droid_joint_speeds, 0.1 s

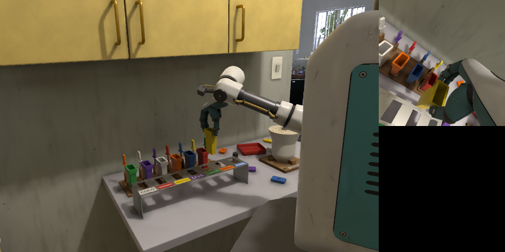R joints 16 57 101 36 -81 38, 478 -538 208, 0 0 -100, 86 -51 0, 47, tips 15 14 124, 23 76 125, 7 76 125, -10 42 57, -22 41 52. Torso joints 386. Base. Camera 31 338 517, 50 -82 -28, -86 -51 -3

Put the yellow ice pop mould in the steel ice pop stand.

[0.38, -0.84, 0.18, -0.75, -0.61, -0.21, 0.67, 0.000, 0.000, 0.000, 0.000, 0.000, 0.000, 0.000, 0.000, 0.000, 0.000, 0.000, 0.000, 0.000, 0.000, 0.000, 0.000, 0.000, 0.000, 0.00]
